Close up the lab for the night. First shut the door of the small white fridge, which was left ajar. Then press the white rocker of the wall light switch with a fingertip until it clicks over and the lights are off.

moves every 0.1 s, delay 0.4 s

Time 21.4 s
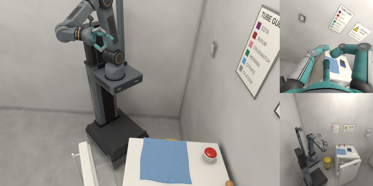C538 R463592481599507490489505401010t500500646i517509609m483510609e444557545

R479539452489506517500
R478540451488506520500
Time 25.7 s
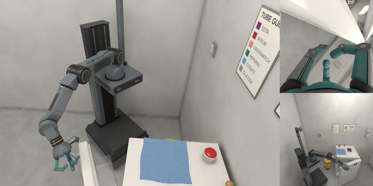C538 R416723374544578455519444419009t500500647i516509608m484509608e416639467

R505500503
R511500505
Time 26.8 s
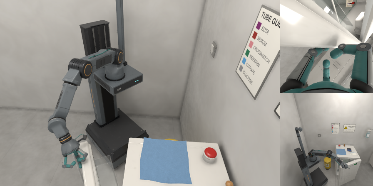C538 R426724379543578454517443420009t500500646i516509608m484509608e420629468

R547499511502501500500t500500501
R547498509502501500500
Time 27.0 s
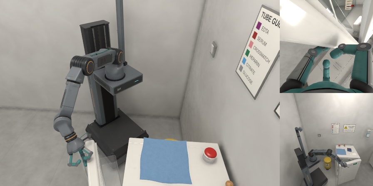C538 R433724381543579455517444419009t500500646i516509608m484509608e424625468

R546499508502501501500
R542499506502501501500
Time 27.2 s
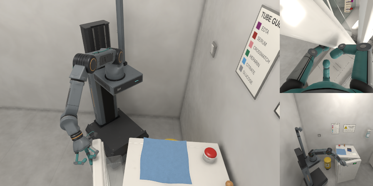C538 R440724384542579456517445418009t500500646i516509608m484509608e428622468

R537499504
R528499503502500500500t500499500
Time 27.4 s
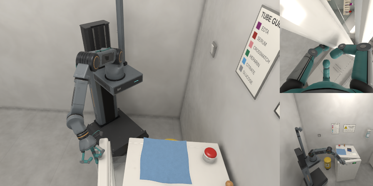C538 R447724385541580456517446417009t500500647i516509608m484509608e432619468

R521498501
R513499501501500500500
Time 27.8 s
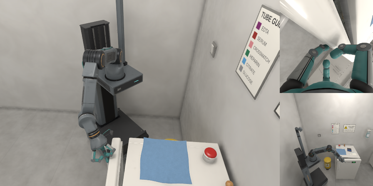C538 R460724387540581457516448416009t500500647i516509608m484509608e441616467

hold
hold
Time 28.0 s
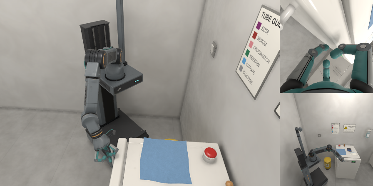C538 R463724387540581458516449416009t500500647i516509608m484509608e443615467

Rt500501500
hold
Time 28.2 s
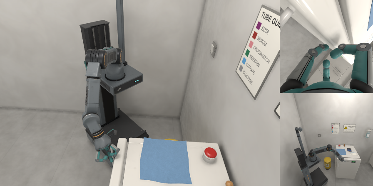C538 R464724387540582458516449416009t500499647i516509608m484509608e444615467

R499499501
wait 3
R500499500
hold
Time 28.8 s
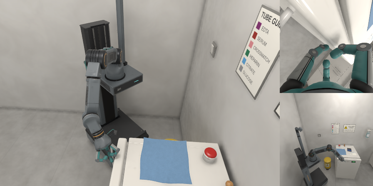C538 R464724387540582458516449416009t500500647i516509608m484509608e444615467

hold
R499494501
R498488503
R500476508
R505465515
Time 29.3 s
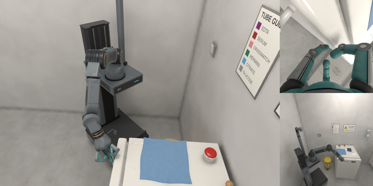C538 R464724387540582458516449416009t500500647i516509608m484509608e444615467

R514455524500498500500
R523450533499496501500
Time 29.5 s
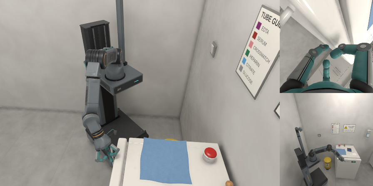C538 R464723387540582458516449416009t500500647i516509608m484509608e444615467

R531449539499493501500
R536450543499492501500
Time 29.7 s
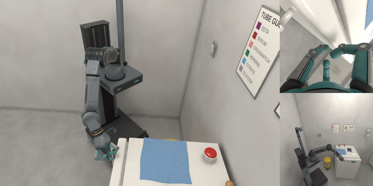C538 R464720388540582458516449416009t500500647i516509608m484509608e444613468

R540453545499491501500
R542456546498490501500
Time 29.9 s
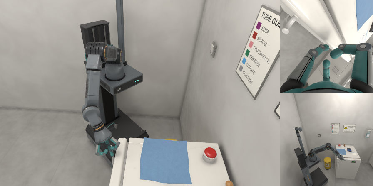C538 R466712392540581458517449416009t500500647i516509608m484509608e445607471

R544458547498490501500
R545460547498489501500
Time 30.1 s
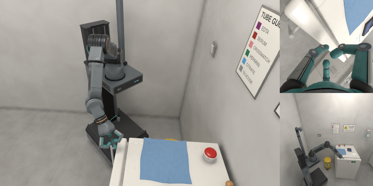C538 R471704398541581459520448417009t500500647i516509608m484509608e447598476

R546461548499489501500
R546463548498488501500
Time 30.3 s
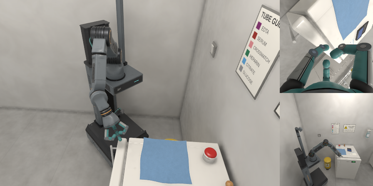C538 R477697405542581460524447418009t500500647i516509608m484509608e451590482

R546464548498488501500
R547465548498487501500
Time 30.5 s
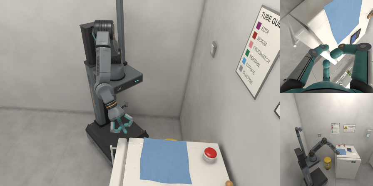C538 R484690412544581461529446421009t500500647i516509608m484509608e454584489

R547466549498487502500
R548466549498487502500
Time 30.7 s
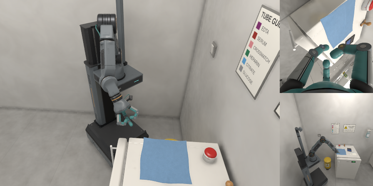C538 R491684420546581463534446423009t500500647i516509608m484509608e457578495

R547467549498487501500
R548468549498487501500
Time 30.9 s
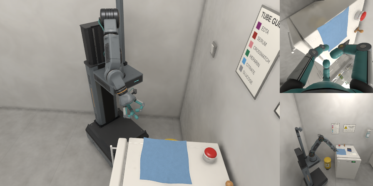C538 R499679427547581465539445426009t500500647i516509608m484509608e460573502

R548469549498486501500
R548469549497486501500
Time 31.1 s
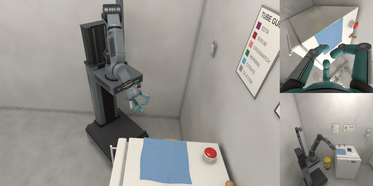C538 R507673435549581467545445430009t500500647i516509608m484509608e463569509

R548470549497486501500
R548470550497486501500
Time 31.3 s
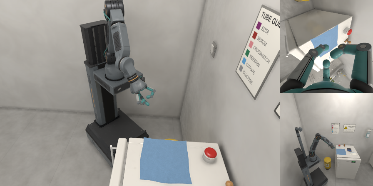C538 R514668443550581470551444434009t500500647i516509608m484509608e465566516

R549471550498486501500
R549471550498487500500
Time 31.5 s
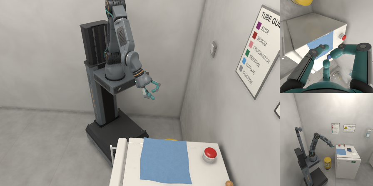C538 R522663451552581472556444439009t500500647i516509608m484509608e466563523

R549472550497487499500
R549472550497487498500
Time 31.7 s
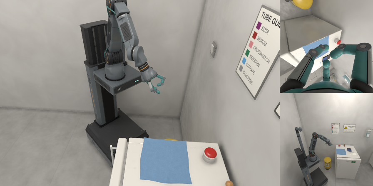C538 R530659459553581475560443444009t500500647i516509608m484509608e467561529

R549473550496487497500
R549473550496487497500
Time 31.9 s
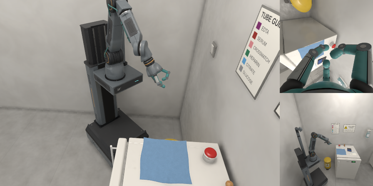C538 R538654467554581477565443450009t500500647i516509608m484509608e467560534

R549474551496487496500
R550475551496488496500
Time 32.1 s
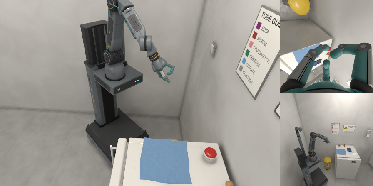C538 R546650475556580480568442455009t500500647i516509608m484509608e468559539

R550475551497488495500
R550476551497489495500
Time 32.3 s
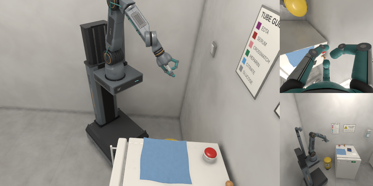C538 R554645483558579482570440462009t500500647i516509608m484509608e468558542

R549476551497489495500
R549477551497490495500
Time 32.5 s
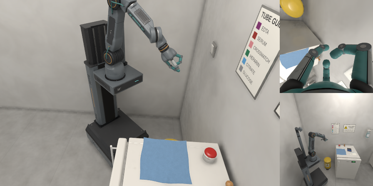C538 R561641491561578484572438468009t500500647i516509608m484509608e468558544

R550478551497490495500
R549479551497491496500
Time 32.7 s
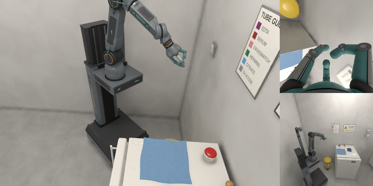C538 R570638499563576486572436474009t500500647i516509608m484509608e469558546

R545482547498492497500
R539485540498494497500
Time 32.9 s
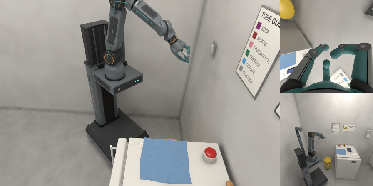C538 R578634507566575489572434479009t500500647i516509608m484509608e471558547

R529488530499496498500
R520492520
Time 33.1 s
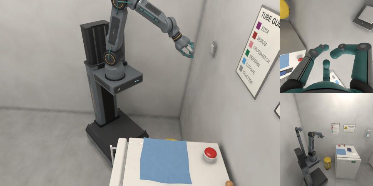C538 R586631515568573491571432484009t500500647i516509608m484509608e473559548

R510495511500498499500
hold
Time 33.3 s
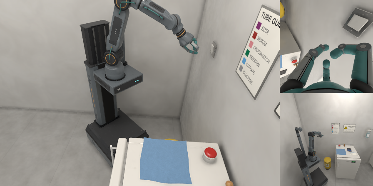C538 R593628523569572493571431488009t500500647i516509608m484509608e477559549

R501498501
hold
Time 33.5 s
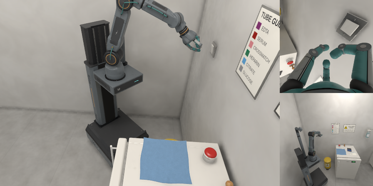C538 R598626528570571494570430490009t500500647i516509608m484509608e480560550

hold
hold
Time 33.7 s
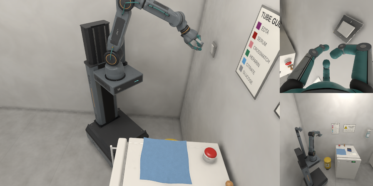C538 R600626530570571494570429491009t500500647i516509608m484509608e481561550

hold
hold
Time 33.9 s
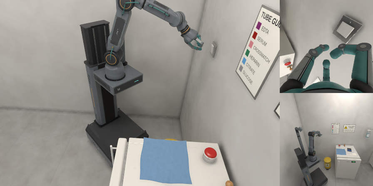C538 R600625530571571494570429491009t500500647i516509608m484509608e481561550

R498500498
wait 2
R499499499
hold
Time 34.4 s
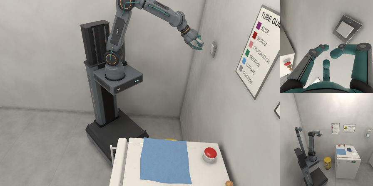C538 R600625530571571495570429491009t500500647i516509608m484509608e482561550

hold
R503499503
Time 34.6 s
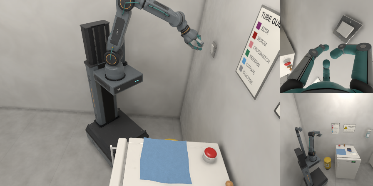C538 R600625530571571495570429491009t500500647i516509608m484509608e481561550

R508500507
R517501516
R526502524
R533502530
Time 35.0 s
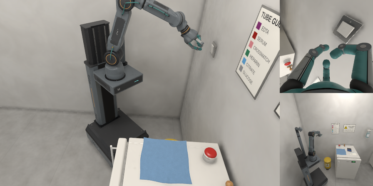C538 R600625530571571495570429491009t500500647i516509608m484509608e481561550

R536502531
R534501525
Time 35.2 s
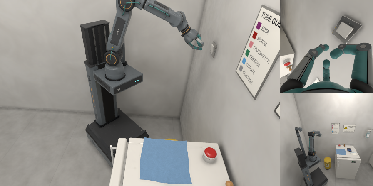C538 R601625531571571495570429491009t500500647i516509608m484509608e482561550

R530500516
R524499508
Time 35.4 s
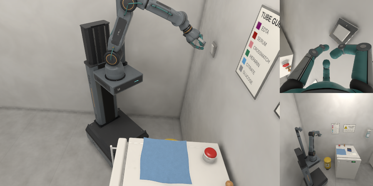C538 R606626535570571494570429491009t500500647i516509608m484509608e485562551

R519499502
R516499500
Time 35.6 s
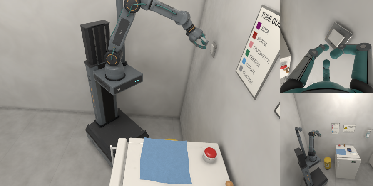C538 R612626540570571494570430491009t500500647i516509608m484509608e490563552

R514499499
R512499499
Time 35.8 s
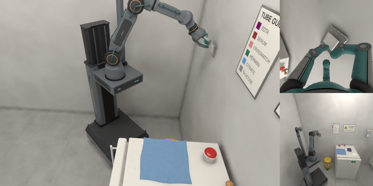C538 R617627543570571494570430491009t500500647i516509608m484509608e495565553

R510499498
R508499498
